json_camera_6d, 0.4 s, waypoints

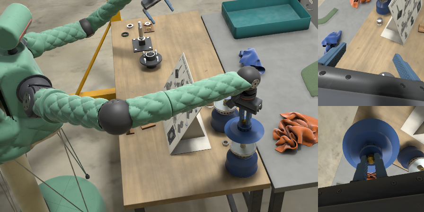R 338 56 1599, 8 75 65, -75 -39 54, 17. L 19 -475 2130, 58 82 1, -81 57 -9, 110. Camera 1388, -8 -75 -65
{"right": {"position": [0.338, 0.056, 1.599], "rotation": [-0.657, 0.534, -0.532, -0.750, -0.387, 0.537], "gripper": 0.017}, "left": {"position": [0.019, -0.475, 2.130], "rotation": [0.079, -0.049, -0.996, -0.813, 0.574, -0.093], "gripper": 0.110}}

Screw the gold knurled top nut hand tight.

{"right": {"position": [0.337, 0.055, 1.600], "rotation": [-0.650, 0.537, -0.537, -0.756, -0.383, 0.531], "gripper": 0.029}, "left": {"position": [0.018, -0.476, 2.130], "rotation": [0.078, -0.049, -0.996, -0.813, 0.575, -0.092], "gripper": 0.110}}
